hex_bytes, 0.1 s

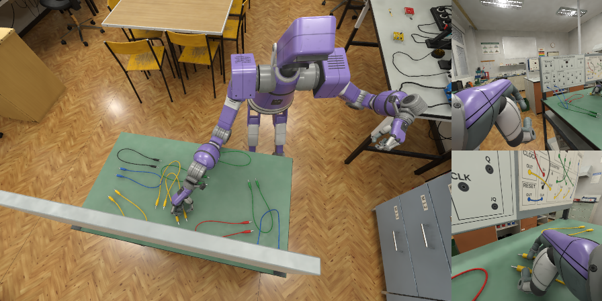R -237 1003 230, 10 82 -57, -92 -14 -36, 10, tips 18 30 107, 18 65 108, 6 44 74, -10 41 66. L 581 787 453, -62 75 -23, 19 42 89, 10, tips 17 -29 106, 17 -65 108, 6 -44 74, -10 -40 66. Base. Camera 1018, -4 87 49, 100 4 0

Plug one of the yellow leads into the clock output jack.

7E87F9824800800800E6E80080C8007FF7E7801800800800800800800800800800800800800E45800800800800800800800800800800800800800800800
